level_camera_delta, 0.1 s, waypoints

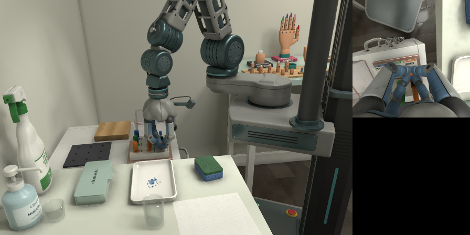R -65 430 793, -1 100 0, -76 -1 -65, 2, tips 0 -11 156, 10 0 156, 0 10 157, -11 0 156. Base. Camera 485, -2 40 92, 100 4 0

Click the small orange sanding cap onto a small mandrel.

R501508501500500499498t500524484i465500471m499463469r537500470 B500500500
